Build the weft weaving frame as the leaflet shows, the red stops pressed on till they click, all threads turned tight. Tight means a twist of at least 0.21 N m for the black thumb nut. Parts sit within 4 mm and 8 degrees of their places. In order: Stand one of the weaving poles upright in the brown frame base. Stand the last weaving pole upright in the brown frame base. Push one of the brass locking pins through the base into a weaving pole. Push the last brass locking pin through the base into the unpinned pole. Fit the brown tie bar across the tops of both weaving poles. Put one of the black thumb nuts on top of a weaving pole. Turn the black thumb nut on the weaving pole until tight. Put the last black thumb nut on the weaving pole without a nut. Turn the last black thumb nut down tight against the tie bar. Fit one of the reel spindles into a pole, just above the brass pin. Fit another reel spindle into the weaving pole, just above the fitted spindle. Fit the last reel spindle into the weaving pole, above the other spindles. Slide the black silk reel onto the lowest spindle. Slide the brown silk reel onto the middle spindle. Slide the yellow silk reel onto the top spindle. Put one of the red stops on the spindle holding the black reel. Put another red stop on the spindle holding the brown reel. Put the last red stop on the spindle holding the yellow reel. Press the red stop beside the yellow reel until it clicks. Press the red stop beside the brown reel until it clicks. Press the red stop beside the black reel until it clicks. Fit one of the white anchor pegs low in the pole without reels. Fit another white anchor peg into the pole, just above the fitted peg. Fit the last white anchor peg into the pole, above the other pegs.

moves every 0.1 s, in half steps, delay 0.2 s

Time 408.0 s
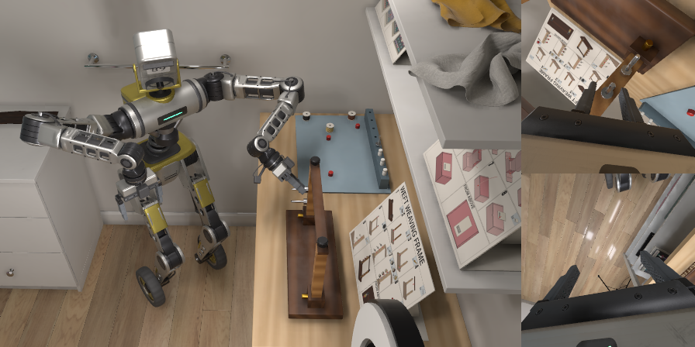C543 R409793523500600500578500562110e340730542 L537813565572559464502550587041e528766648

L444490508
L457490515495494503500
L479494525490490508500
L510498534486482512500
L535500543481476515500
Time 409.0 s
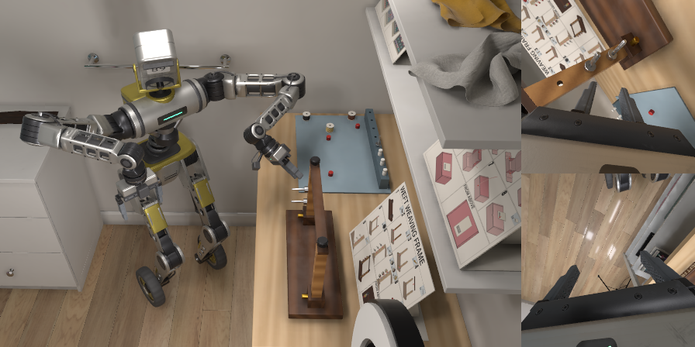C543 R409793523500600500578500562110e340730542 L537810582570564470468567567041e530769663

L558502551477472518500
L560502553477472518500
L559504555475472516500
L561504555475472516500
L563504556475472516500
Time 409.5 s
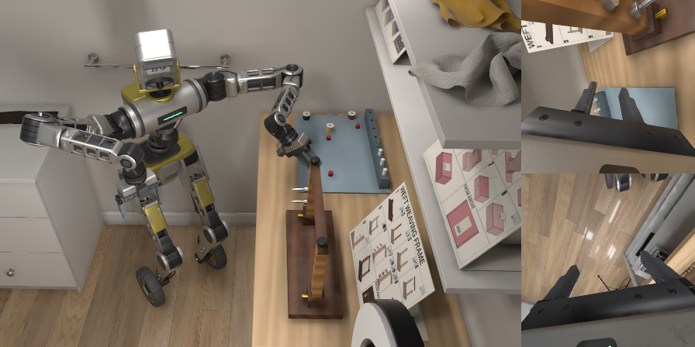C543 R409793523500600500578500562110e340730542 L553811597567569472442572538041e528772683

L563504558475472518500
L563504558475472516500
L563504558475472516500
L563506556475472516500
L563504556473472516500
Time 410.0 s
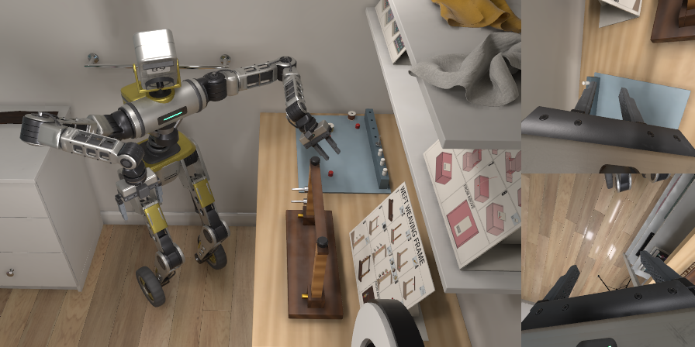C543 R409793523500600500578500562110e340730542 L570812613563572473425566502041e522773699

L563504558473470516500
L561506559475472516500
L561508557475472516500
L561508559475472514500
L559512559473472514500
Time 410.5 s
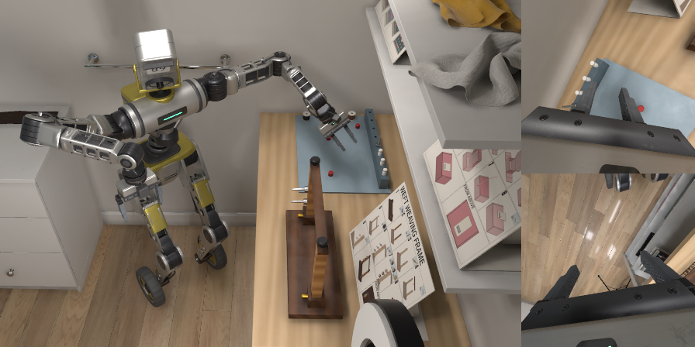C543 R409793523500600500578500562110e340730542 L587814629560574471421550465041e517773707

L559512559473470514500
L558512561475470514500
L558514561475472514500
L558514561473472514500
L557514559473472514500
